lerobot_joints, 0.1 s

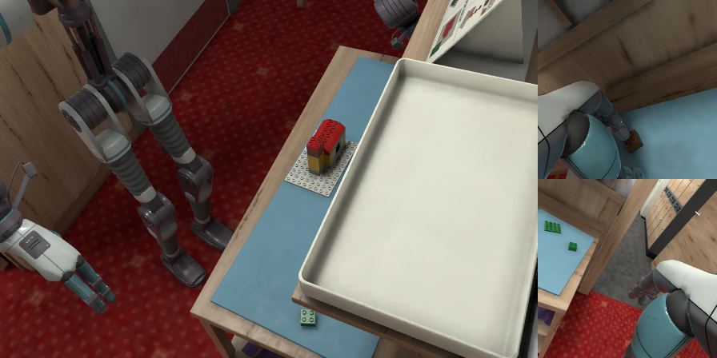R joints -32 66 31 136 49 -63 34, 428 -435 249, 1 1 -100, 100 1 1, 119, tips 21 -14 152, 30 130 154, 6 130 155. L joints 65 71 -86 92 36 -50 80, 656 565 81, 1 1 -100, -85 -53 -1, 28, tips 21 -25 153, 22 -91 155, 8 -54 93. Torso joints 567. Base. Camera 1048 -470 1096, -44 40 -80, 78 62 -12
{"right_j1.pos": -32.4, "right_j2.pos": 66.0, "right_j3.pos": 30.6, "right_j4.pos": 135.7, "right_j5.pos": 49.5, "right_j6.pos": -63.2, "right_j7.pos": 34.1, "right_grip.pos": 100, "right_thumb_x.pos": 21.3, "right_thumb_y.pos": -13.5, "right_thumb_z.pos": 151.9, "right_index_x.pos": 29.9, "right_index_y.pos": 129.6, "right_index_z.pos": 153.6, "right_middle_x.pos": 5.8, "right_middle_y.pos": 130.3, "right_middle_z.pos": 154.5, "left_j1.pos": 65.1, "left_j2.pos": 70.5, "left_j3.pos": -85.7, "left_j4.pos": 92.3, "left_j5.pos": 36.1, "left_j6.pos": -49.9, "left_j7.pos": 79.6, "left_grip.pos": 23, "left_thumb_x.pos": 21.0, "left_thumb_y.pos": -24.6, "left_thumb_z.pos": 153.1, "left_index_x.pos": 22.0, "left_index_y.pos": -91.0, "left_index_z.pos": 154.7, "left_middle_x.pos": 8.4, "left_middle_y.pos": -54.2, "left_middle_z.pos": 92.9, "t1.pos": 567.1, "forward.pos": 0.0, "left.pos": 0.0, "turn_left.pos": 0.0}

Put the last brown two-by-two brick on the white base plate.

{"right_j1.pos": -32.4, "right_j2.pos": 66.0, "right_j3.pos": 30.6, "right_j4.pos": 135.7, "right_j5.pos": 49.5, "right_j6.pos": -63.2, "right_j7.pos": 34.0, "right_grip.pos": 100, "right_thumb_x.pos": 21.3, "right_thumb_y.pos": -13.4, "right_thumb_z.pos": 152.0, "right_index_x.pos": 30.0, "right_index_y.pos": 129.5, "right_index_z.pos": 153.6, "right_middle_x.pos": 5.7, "right_middle_y.pos": 130.2, "right_middle_z.pos": 154.5, "left_j1.pos": 64.3, "left_j2.pos": 69.9, "left_j3.pos": -85.1, "left_j4.pos": 88.1, "left_j5.pos": 36.6, "left_j6.pos": -47.9, "left_j7.pos": 78.8, "left_grip.pos": 23, "left_thumb_x.pos": 21.2, "left_thumb_y.pos": -24.4, "left_thumb_z.pos": 153.2, "left_index_x.pos": 22.0, "left_index_y.pos": -90.3, "left_index_z.pos": 154.6, "left_middle_x.pos": 8.3, "left_middle_y.pos": -54.4, "left_middle_z.pos": 93.2, "t1.pos": 567.1, "forward.pos": -0.1, "left.pos": 0.0, "turn_left.pos": 0.0}
